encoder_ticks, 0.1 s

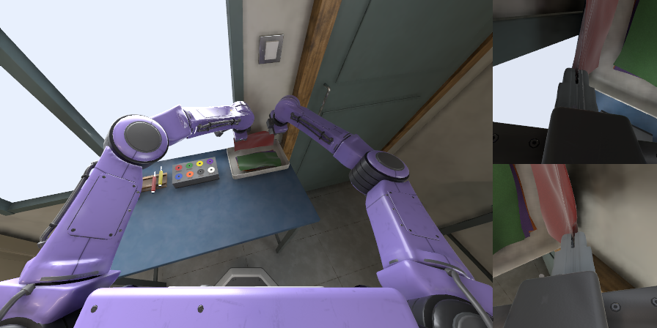R joints 83 19 96 55 -88 -74 -46, 737 -124 128, 46 11 -88, 86 22 47, 2. L joints 108 -3 44 56 -57 -62 -3, 696 40 127, 45 11 -88, -86 -21 -47, 2. Torso joints 743. Base. Head 0 52. Camera 125 0 652, 62 0 -79, 0 -100 0
2987,2269,3137,2670,1044,1210,1528,2,3273,2014,2553,2681,1395,1341,2010,2,743,0,0,2048,2048,2640

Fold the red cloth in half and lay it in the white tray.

2976,2290,3129,2703,1029,1231,1539,1,3272,2012,2545,2701,1370,1353,2035,1,743,0,0,2048,2046,2641
